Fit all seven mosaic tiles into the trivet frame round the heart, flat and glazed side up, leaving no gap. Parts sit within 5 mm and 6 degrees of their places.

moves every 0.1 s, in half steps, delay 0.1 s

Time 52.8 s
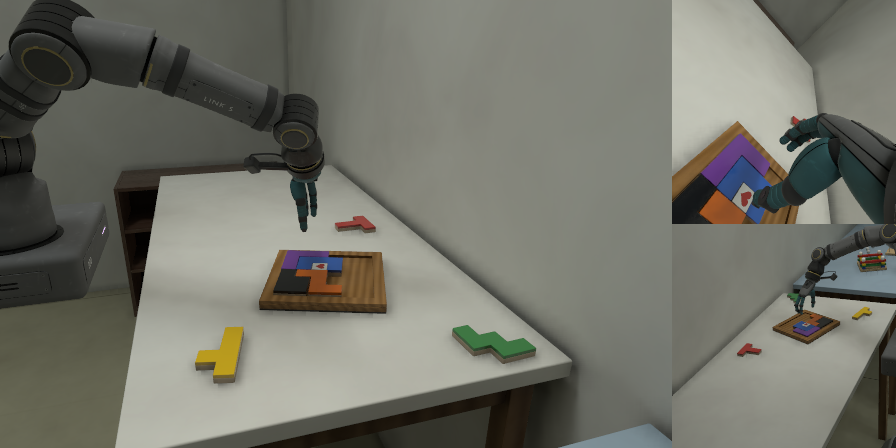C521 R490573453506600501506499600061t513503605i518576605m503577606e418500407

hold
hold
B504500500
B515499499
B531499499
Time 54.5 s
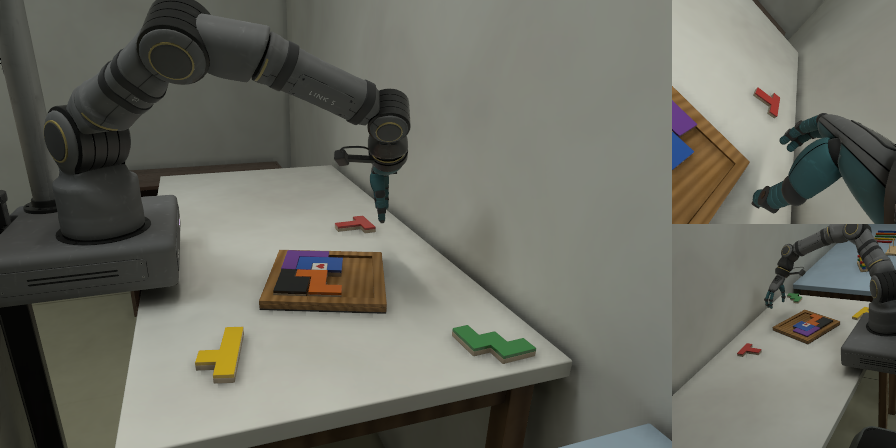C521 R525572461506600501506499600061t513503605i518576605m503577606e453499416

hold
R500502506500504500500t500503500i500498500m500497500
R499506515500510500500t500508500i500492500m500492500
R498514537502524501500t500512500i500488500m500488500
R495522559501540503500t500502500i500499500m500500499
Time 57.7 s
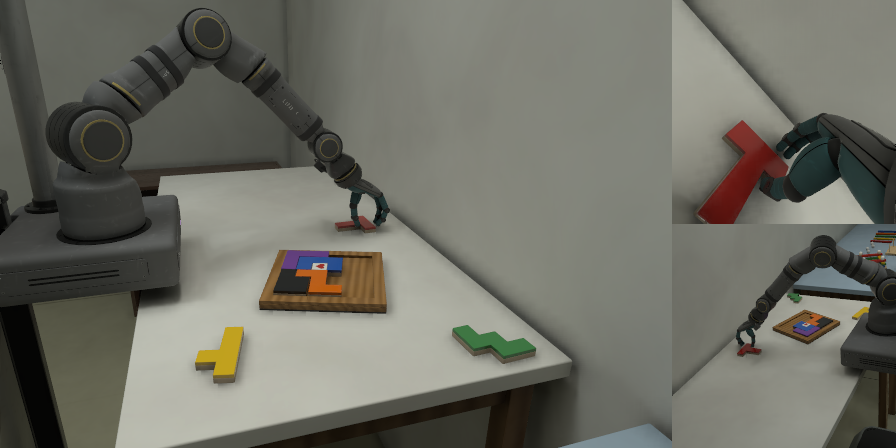C521 R522597512500600500595500531035t513515604i518563605m504563605e443498480

R500504500i500496500m500495500
Rt500504500i500496500m500495500
Rt500503500i500496500m500495500
Rt500501500i500496500m500501500
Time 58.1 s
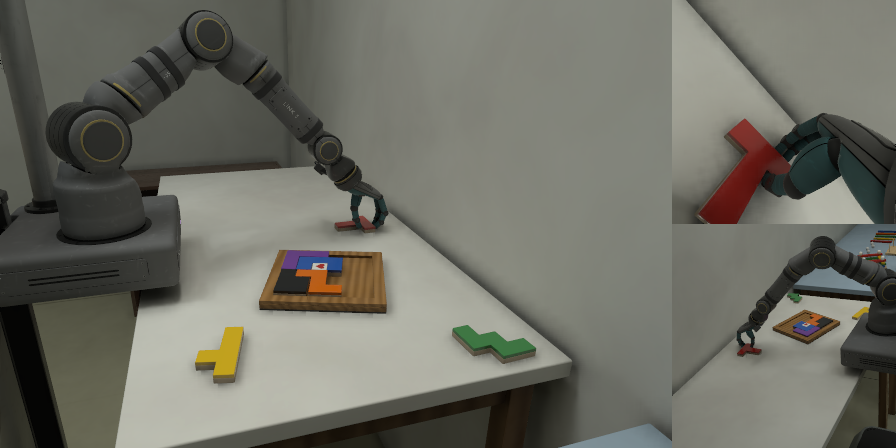C521 R522598512500600500595500531026t513520604i518558605m504558605e444499480

Rt500499500i500496500
Rt500505499i500499499m500498499
Rt501511498i500496499m500495499
Rt501516496i499493498m500493498
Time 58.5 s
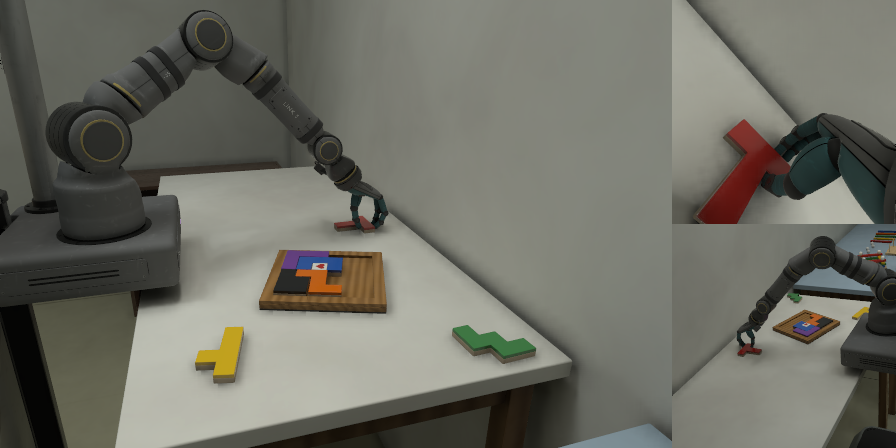C521 R522598512500600500595500531025t513520604i518557605m504557605e444499480

R501498498t501514496
R501492498i499491498
R501484498t501513497
R500464494502496501500
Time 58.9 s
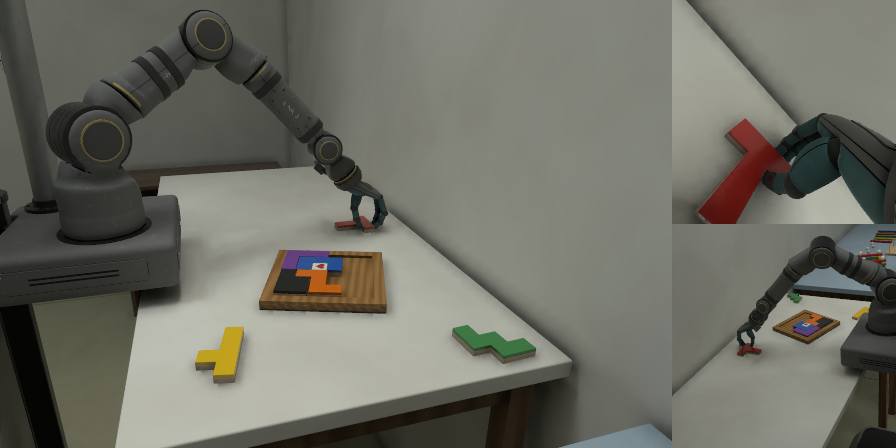C521 R522598512500600500595500532023t513522604i517557605m503557605e444499480

R499450483501488503500
R497448457501472504500
R494456433501456504500
R492470415501444504500
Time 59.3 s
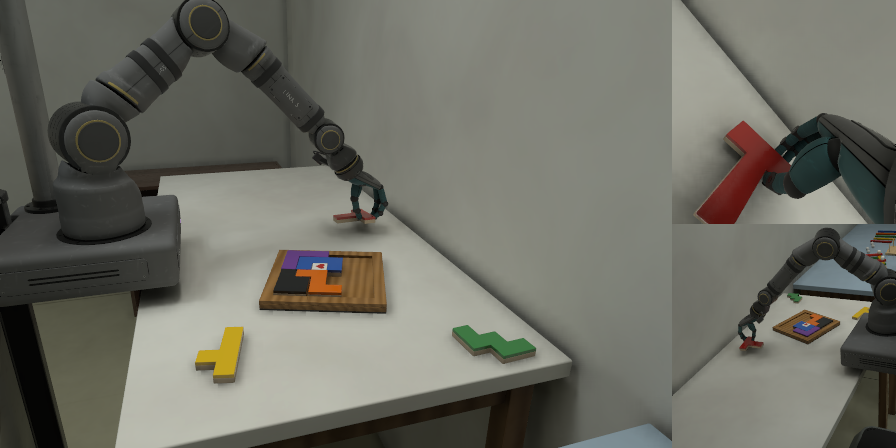C521 R521591508499600500591501541023t513521604i517556605m503556605e444493473

R492480409503436505500
R494488403503430505500e538514330
R493492399504428506500
R493492397507426504500
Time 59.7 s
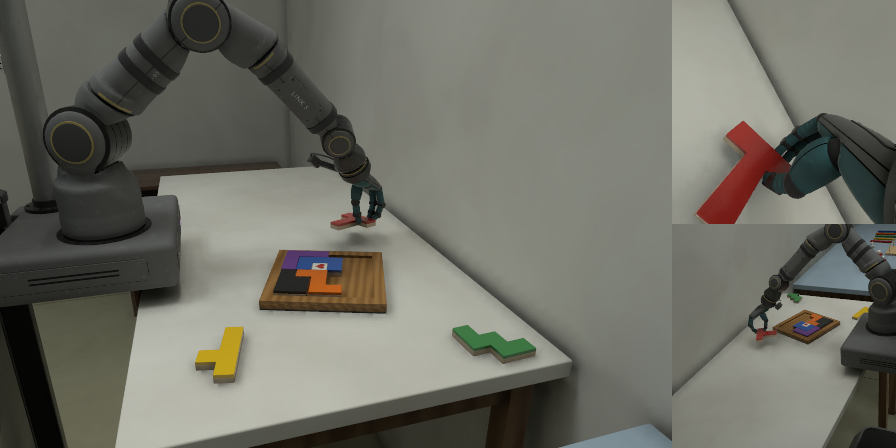C521 R520588494496600499573504568023t513521604i517556605m503556605e452490445

R492496394507426504500
R492500394507426504500
R490506396506428506500
R490510408506436506500
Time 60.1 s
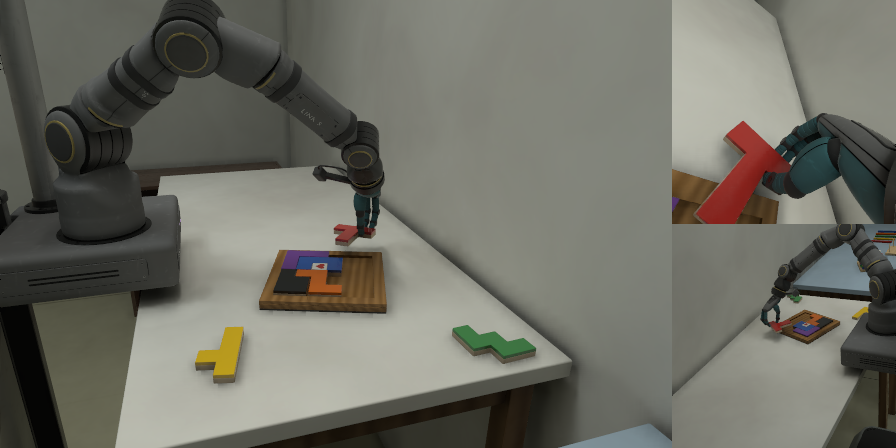C521 R518587477494600500537503593023t513521604i517556605m503556605e455497423

R492512428504450506500
R494512454503468503500
R497508476501484503500
hold
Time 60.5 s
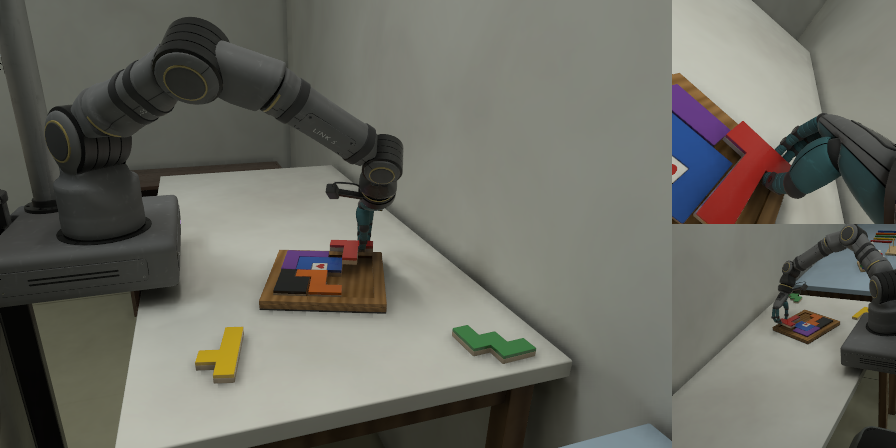C521 R517589463492600501504500600023t513521604i517556605m503556605e457505416

hold
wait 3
R501500503
hold
Rt500514497i500492498m500495499
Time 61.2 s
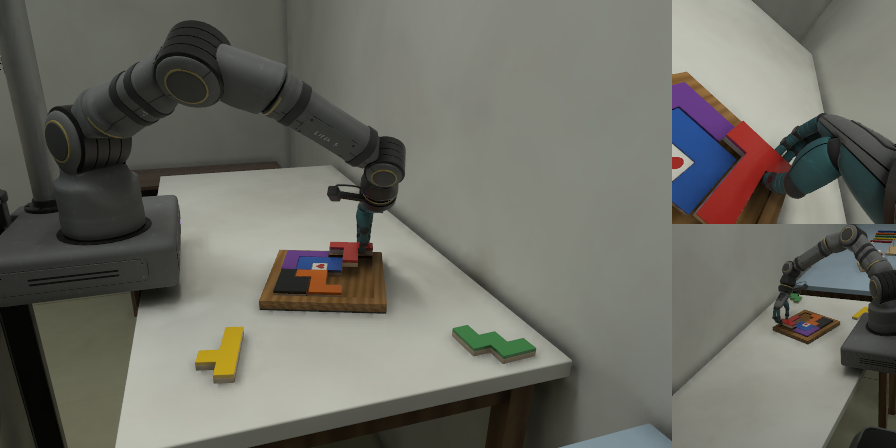C521 R517590462491600500503500600023t513521604i517556605m503556605e457507416

R500498500
hold
hold
hold
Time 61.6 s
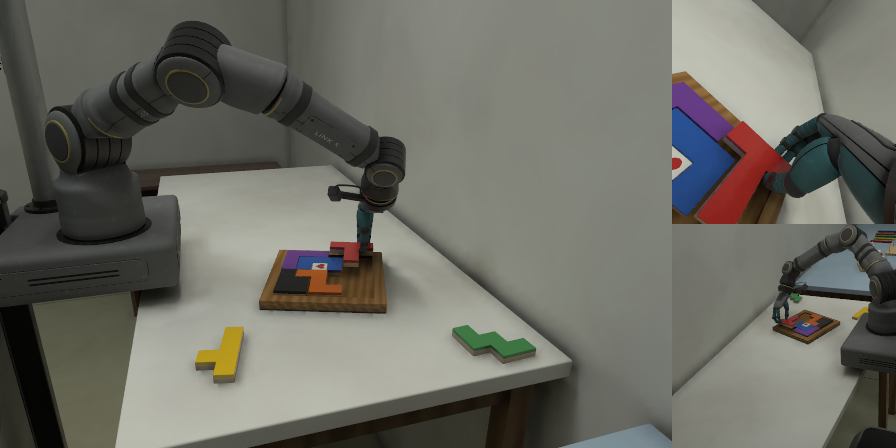C521 R517590462491600500503500600023t512521605i517556605m503557605e457507416

R498502499501500498500
R498504499499500497500
R498508499
R500508500
R500510500
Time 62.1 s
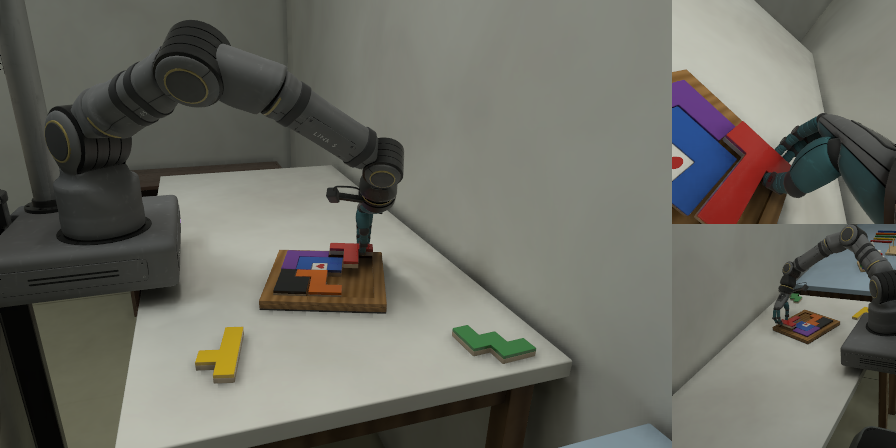C521 R517590462492600500503500600023t512521605i517556605m503557605e457506415

R500508500
R498506499
R496506499500498500500
R497508497
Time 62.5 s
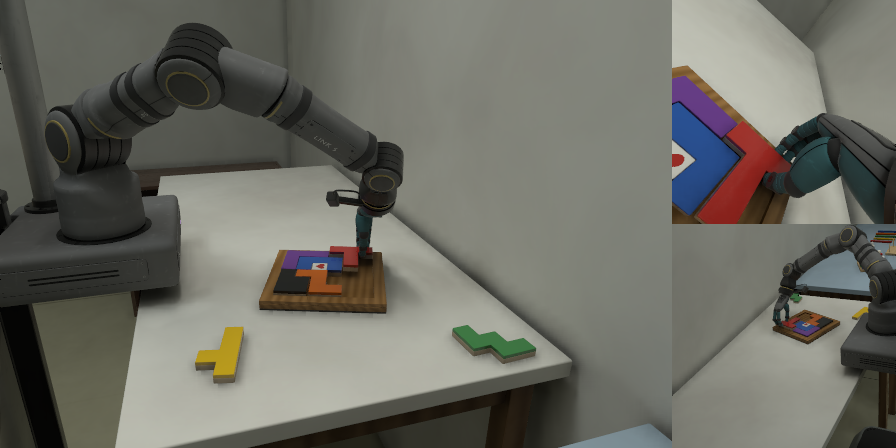C521 R517592462492600500503500600023t512521605i517556605m503557605e458507415

R498510499
R500508500
R499506502
hold
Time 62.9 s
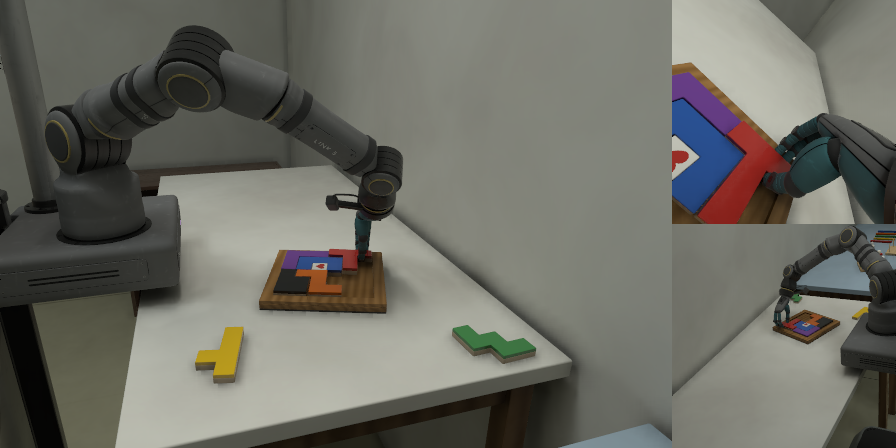C521 R516594462492600500502500600023t512521605i517556605m503557605e458508415

hold
hold
R502498501500502500500t501512497i500493498
R502500501502504501500t500505499i500497499m500498499
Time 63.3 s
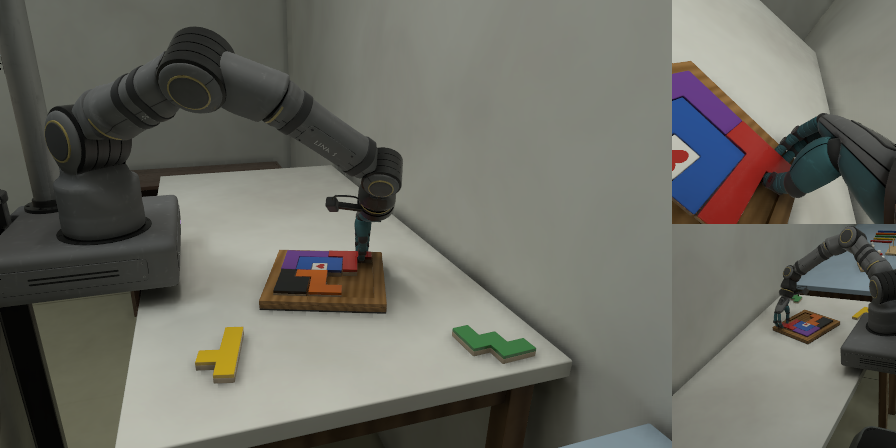C521 R516594462492600500502500600023t512521605i517556605m503557605e458508415

Rt500499500i500501500m500501500
R500498500t500499500
R499494502t500499500i500502500m500502500
R500486500t500498500i500503500m500503500
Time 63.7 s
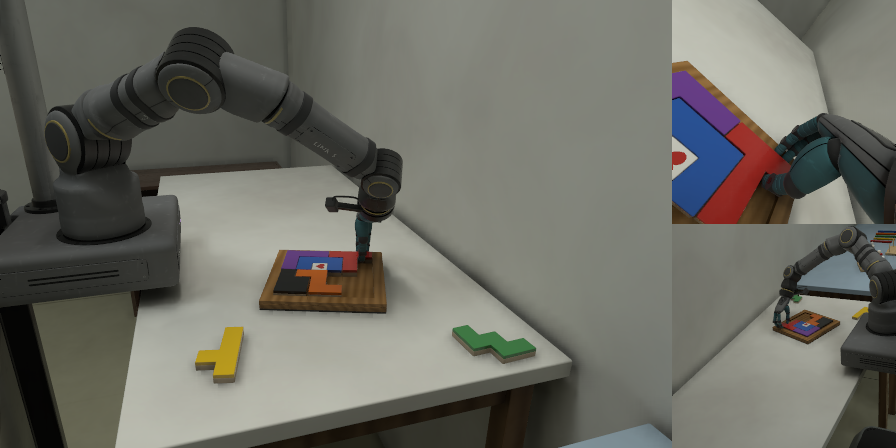C521 R516594462492600501504499600026t512519605i517557605m503557605e458509415

R498474499t500496500i500504500m500505500
R496464494500502500500m500504500
R486466479498512499500t500498500
R472476457498524499500t501499500i500502500
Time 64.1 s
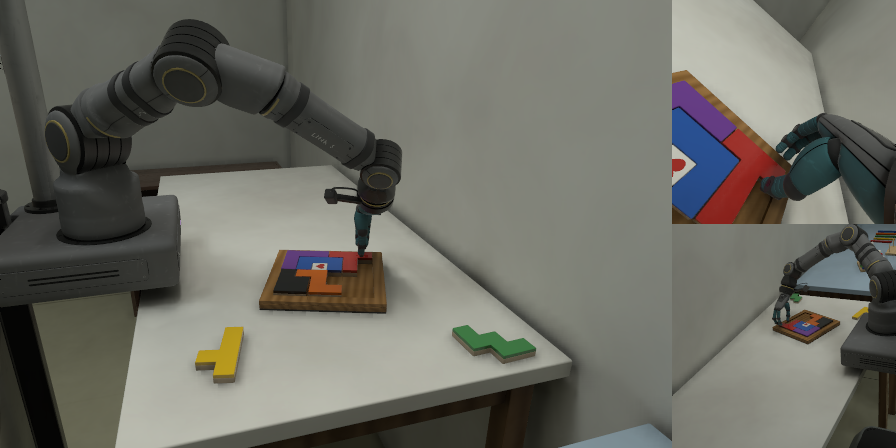C521 R516590462492600501505500600034t512516605i517561605m503562605e457506415

R452486428496540499500t501494500i500507500m500506500
R434494405497552497500t501489500i500512500m500512500
R423498389495560496500t500486500i500514500m501514500
R420500384497562497500
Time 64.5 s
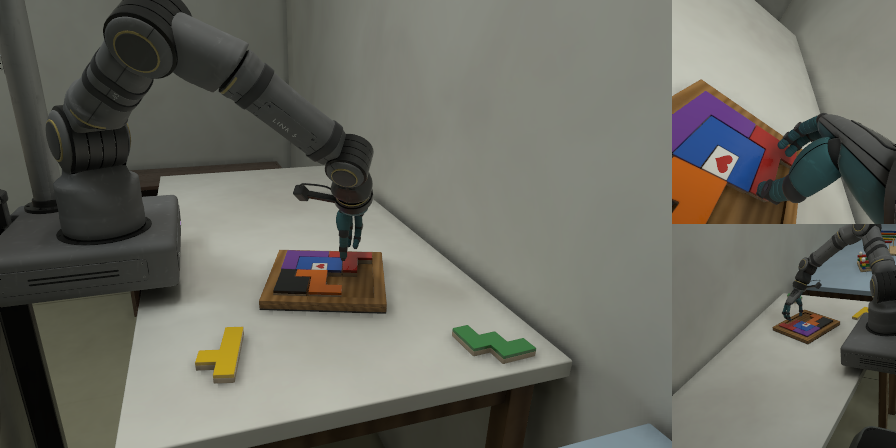C521 R509588452493600501524501597045t513511605i517568605m503568605e446497409

R420500384496564499500
R420500384496564499500
R418500383496564499500
R418500383496562499500
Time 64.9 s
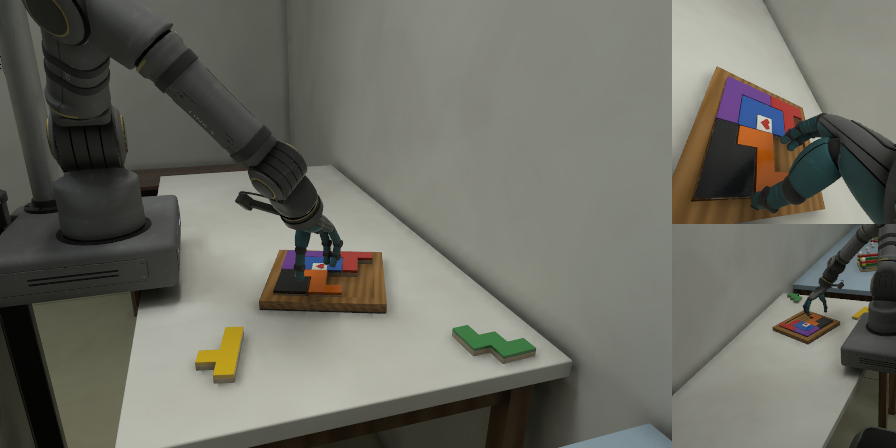C521 R494588429496600501563502578064t512501605i518578605m504578605e427487403

R418502383497562497500
R420502384497564497500
R420504384499564497500
R420508384498564499500
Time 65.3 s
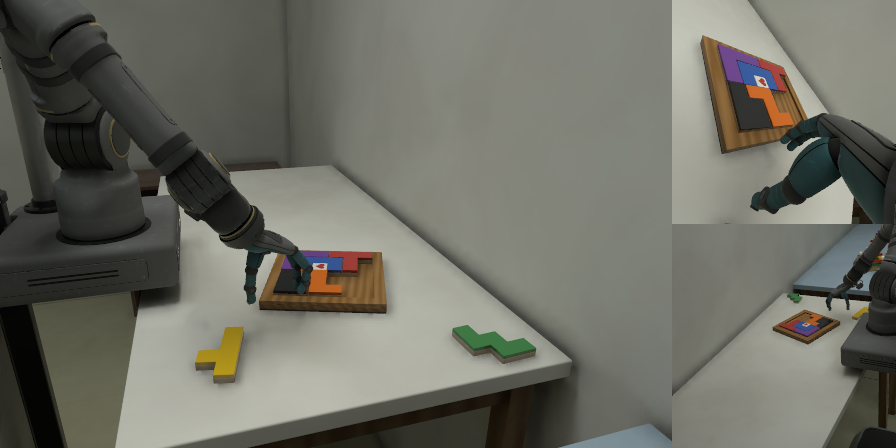C521 R479588409498600500588501548065t512500605i518578605m504578605e409483403

R424512389499560497500
R433514403499554497500
R451512430498540499500
R471508455500524500500
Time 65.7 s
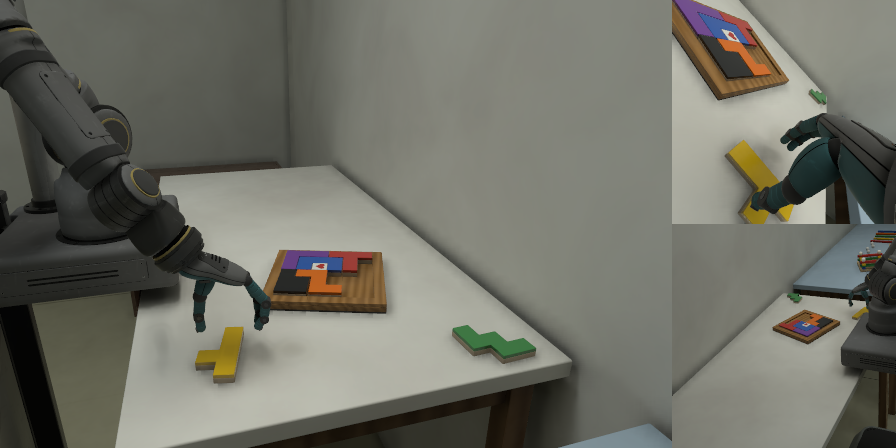C521 R467590390500600500599500515065t512500605i518578605m504578605e396483403

R488504479
R497502491500504500500
hold
R502500501
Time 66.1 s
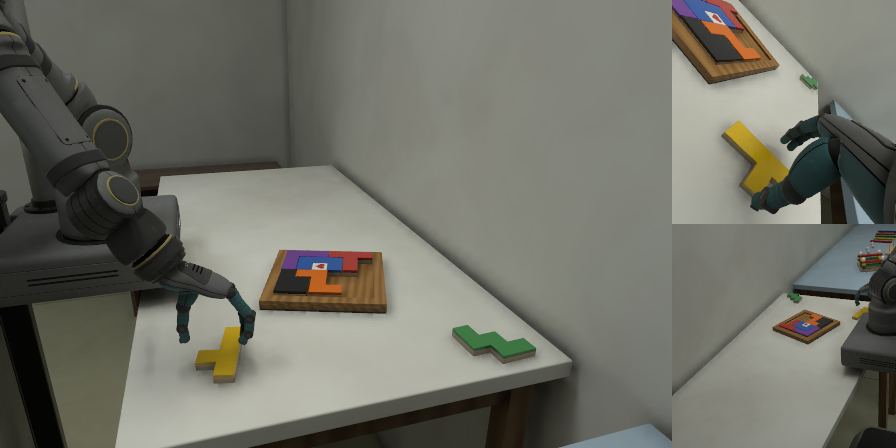C521 R464591386500600501600500508065t512500605i518578605m504578605e392484403

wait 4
R504500501
hold
hold
hold
R502510501
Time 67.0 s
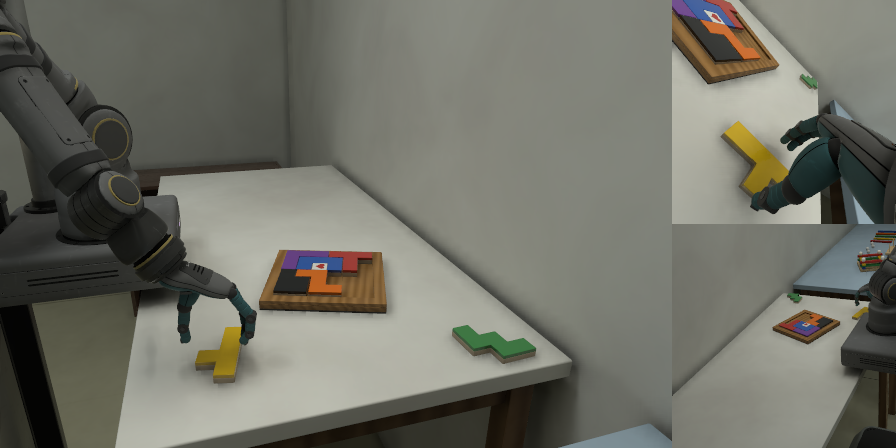C521 R464591386500600500600500507065t512500605i518578605m504578605e392484402

R502522501
R502532501
R502534501
R502528501
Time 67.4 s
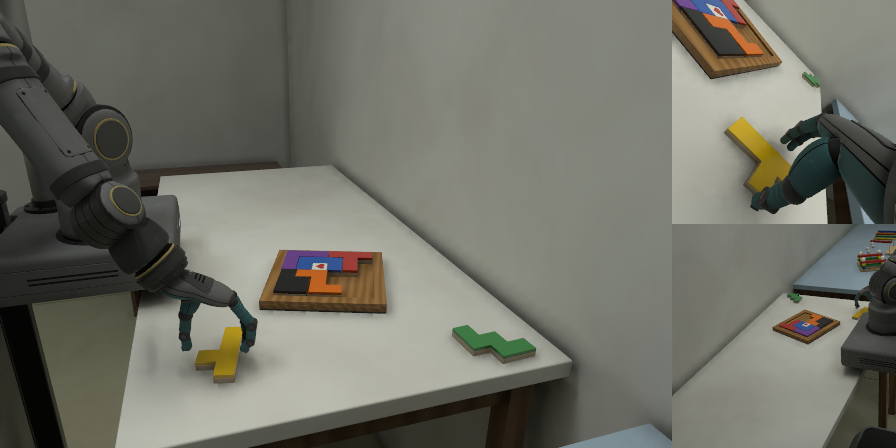C521 R464594386500600500600500507065t512500605i518578605m504578605e392487400

R502520501t500501500i500498500m500497500
R500512500t500503500i500495500m500495500
hold
Rt500503500i500495500m500495500
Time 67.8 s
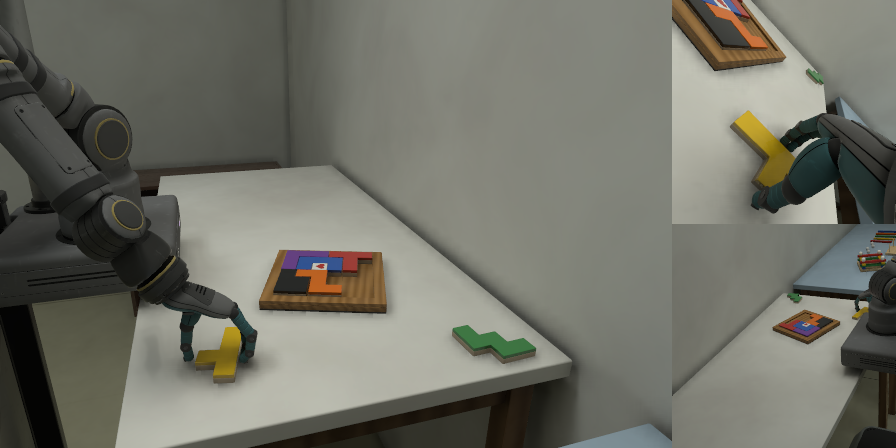C521 R464598386500600500600500508062t512501605i517576605m504575605e392490396

Rt500503500i500495500m500495500
Rt500503500i500495500m500495500
Rt500503500i500495500m500495500
Rt500502500i500499500m500499500
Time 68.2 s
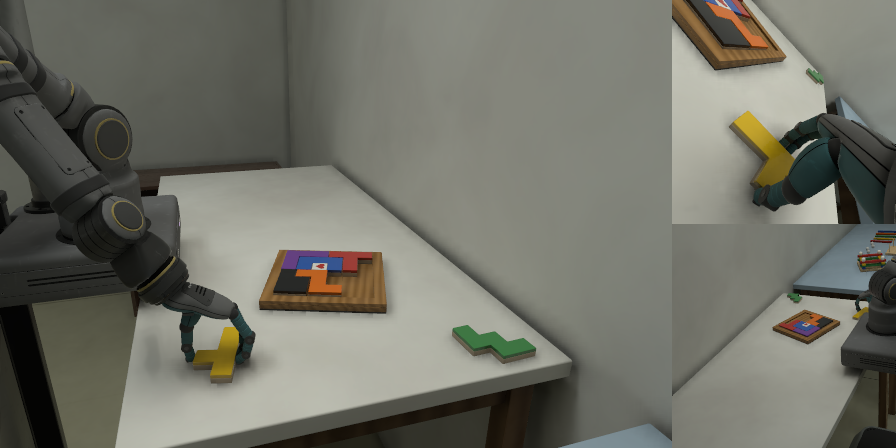C521 R464598386500600500600500507053t513504605i517570605m504570605e391490396

Rt500509500i500495500m500498500
Rt501516499i500492499m500496499
R502498501t501517499i500490499
R502492501t501518499i500489499m500493499
R504482501i500488499
R508466507
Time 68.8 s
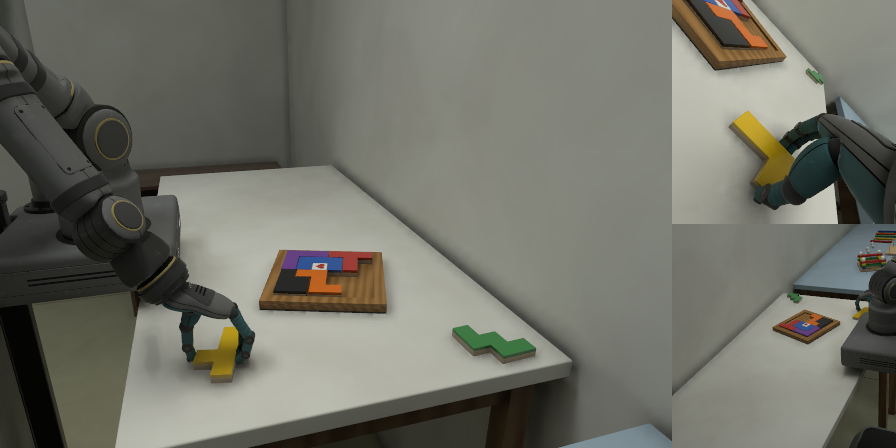C521 R464598386500600500600500507051t513506605i518569605m504569605e392490396

R517452518t501518498
R540448545500502500500
R565454572500504500500
R587472595502506501500
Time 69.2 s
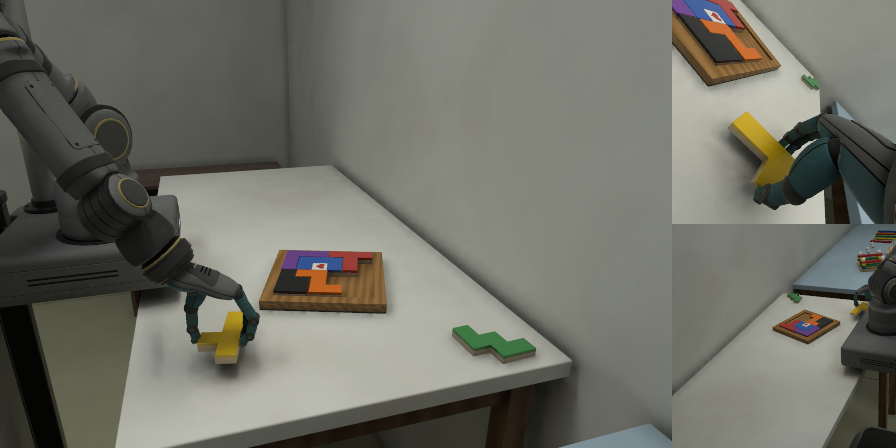C521 R467591389500600500600500507050t513506605i518568606m504569605e394484402

R600486608502506501500
R603496616502508501500
R605498616e592508496
R605498616501506498500e599514500
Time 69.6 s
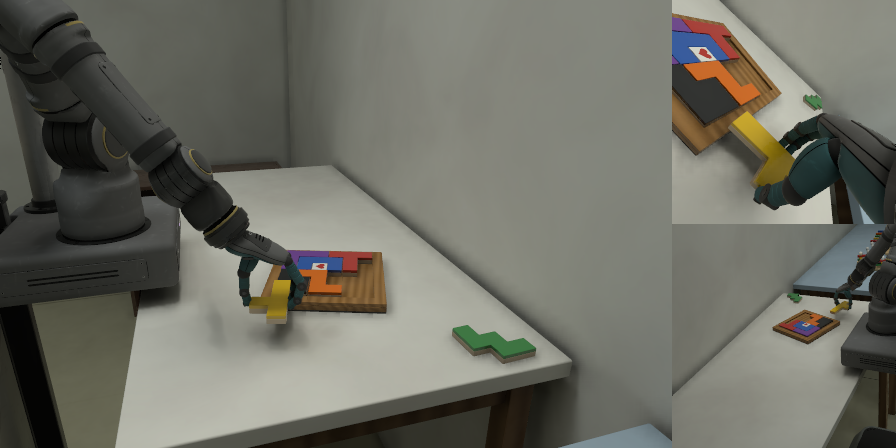C521 R483587406499600501600500503050t513506605i518568606m504569606e406481405

R605500616503506499500e603520506
R603504616503508499500e608526512
R600508612e606534516
R584510597500506500500e592538513
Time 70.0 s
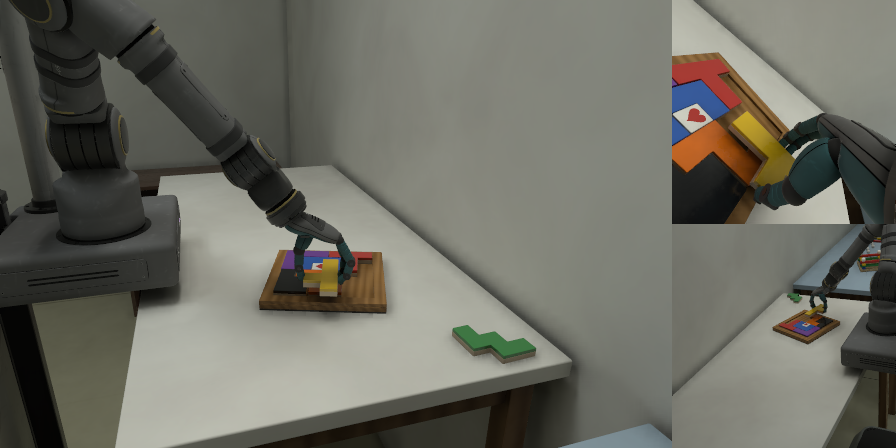C521 R499587424500600502600500500050t513506605i518568606m504569606e424484406

R566512576
R540510545
R520506521
R506502506
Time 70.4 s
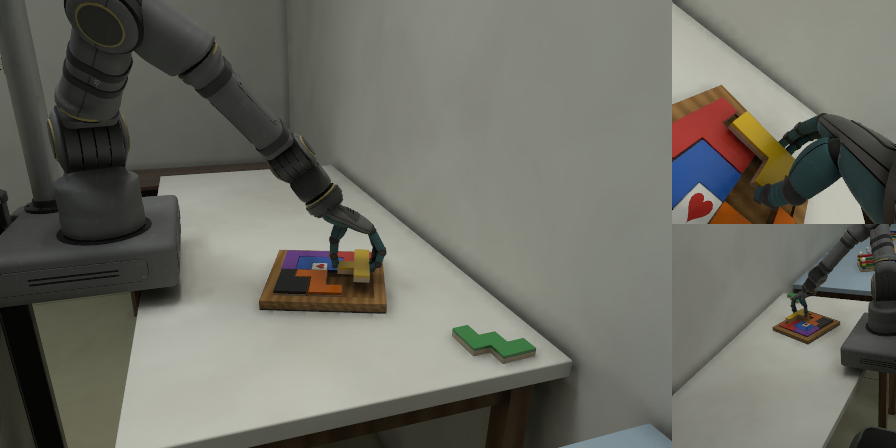C521 R513589440499600502600501496050t513506605i518568606m504569606e438490408

hold
hold
hold
hold
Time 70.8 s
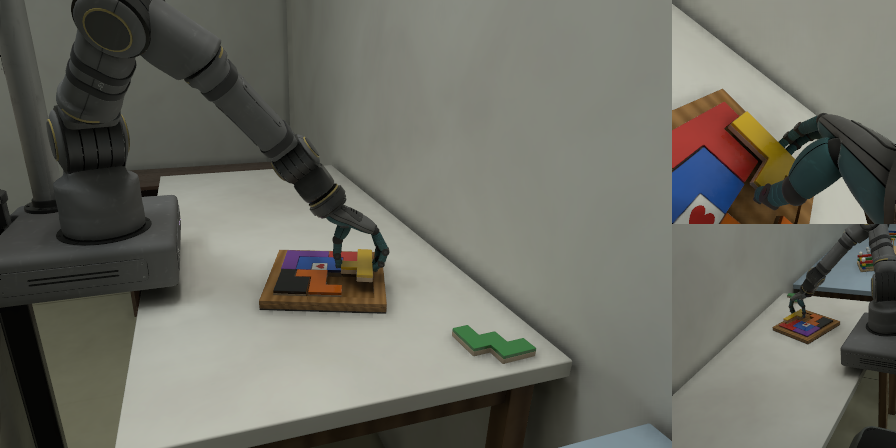C521 R514590441500600502600500496050t513506605i518568606m504569606e438491408

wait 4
R503500499501502498500
R503502499
R503506499
R502508501
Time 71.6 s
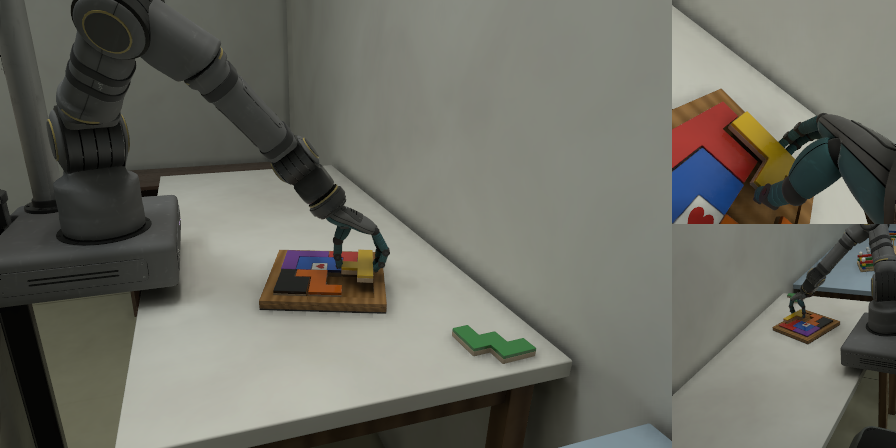C521 R514590441501600502600499495050t513506605i518568606m504569606e439491407

R502510501
R499510502
R497508501
R497508501
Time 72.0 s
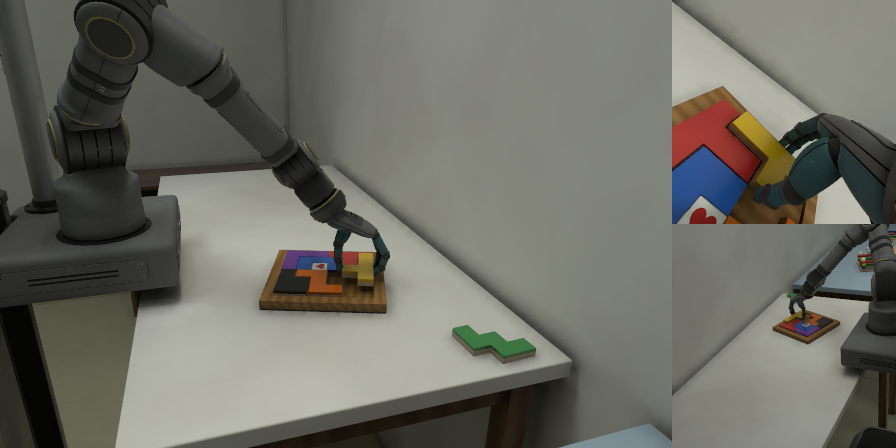C521 R514592441501600502600499495050t513506605i518568606m504569606e440492407

R500510500
R500510500502498501500
R502508501
R502506501
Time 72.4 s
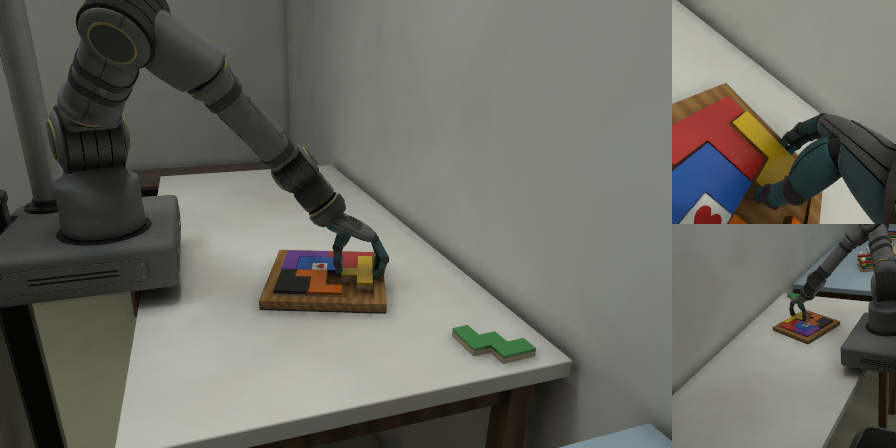C521 R514594442501600502600499496050t513506605i518568606m504569606e440494406

hold
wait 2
R501500503
Rt500514499i499491499m500495499
Rt500505500i500497500m500498500
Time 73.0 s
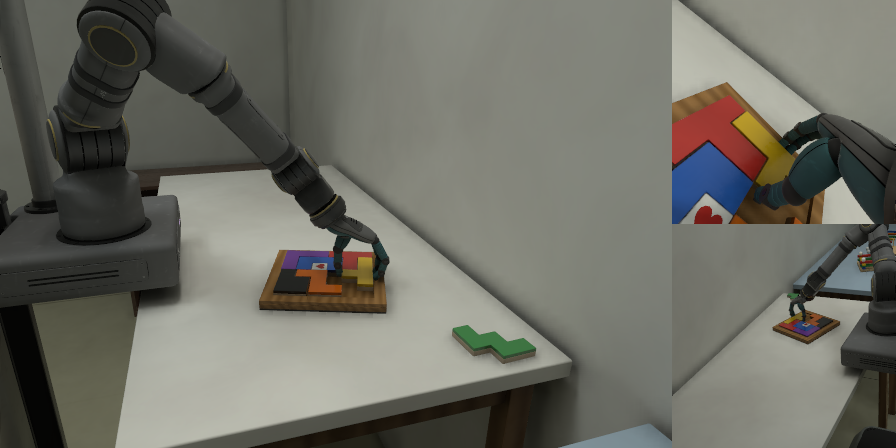C521 R514595442501600503600500496050t513506605i518568606m504569605e441494405

Rt500499500i500501500m500501500
Rt500499500i500502500m500502500
Rt500499500i500502500m500503500
R502494501t500498500i500503500m500503500
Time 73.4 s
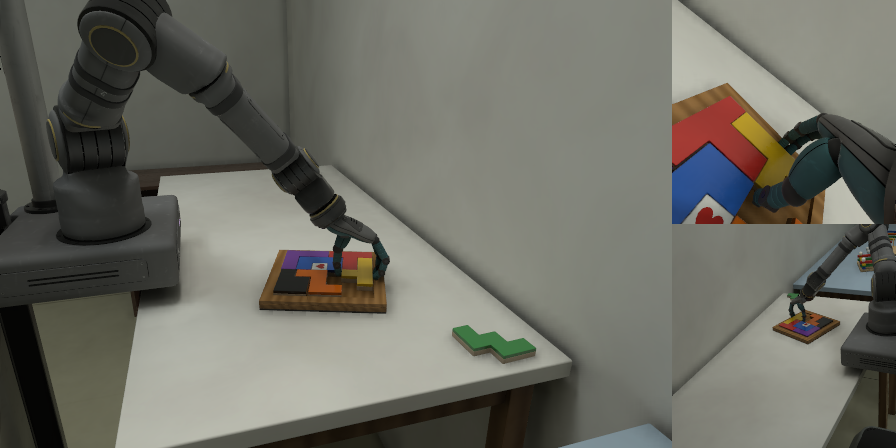C521 R514595442501600503600500496054t513503604i518570606m504569605e441494406

R502488501t500496500i500504500m500505500
R503474499
R504464495500504500500t500499500i500504500m500504500e481474513
R514464483500514500500t500502500
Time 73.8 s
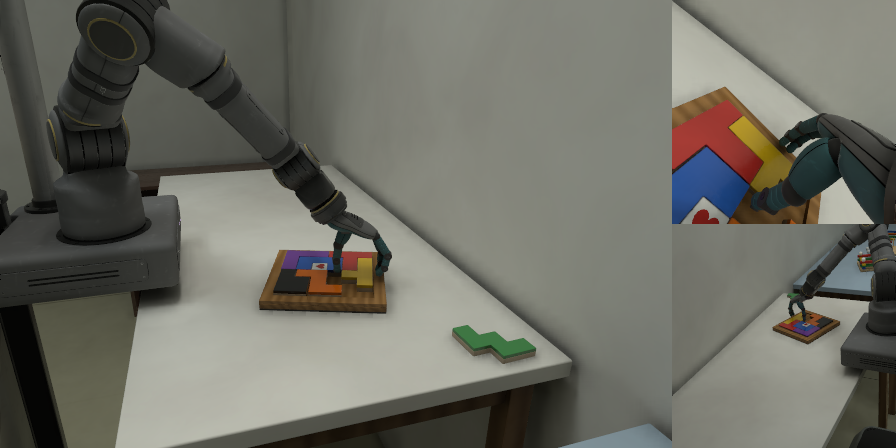C521 R515592442501600503600500496062t513500604i518574606m504574605e440493407

R530474466500526500500t500501500i500503500m500503500
R550486443499542502500
R566496425499558502500
R576500415497566501500e544538502
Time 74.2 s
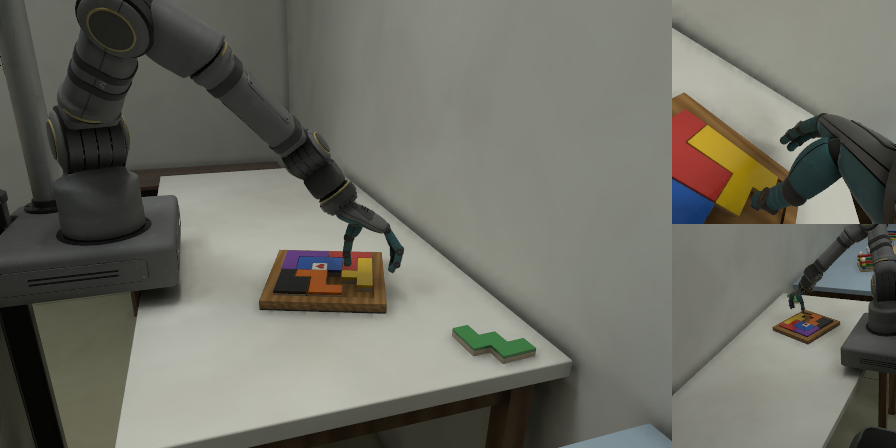C521 R520588435501600503598500479064t513501604i518577606m504577605e439491409

R581500411497570501500e551548500
R582498409497572501500e554556503
R583500407497572501500
R583504407497572501500
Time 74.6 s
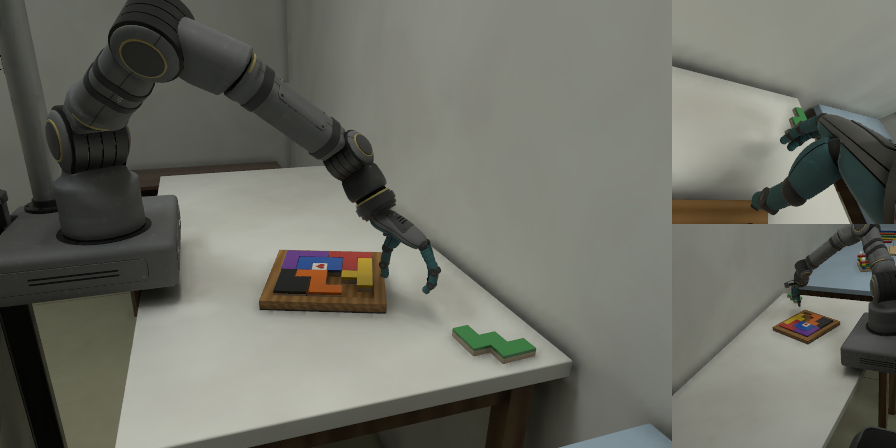C521 R534587420500600502580501441064t513501604i518577606m504578605e447498409

R582508409497570501500
R576512413496566499500
R567514423496560499500
R550512445496544499500
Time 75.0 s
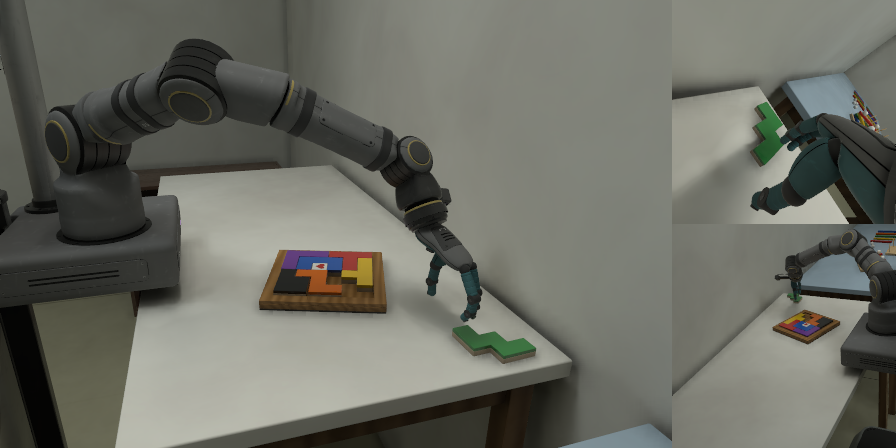C521 R548589404500600501550501413064t513501604i518577606m504578605e459512413

R531508464498528499500
R514504483498514499500
hold
hold
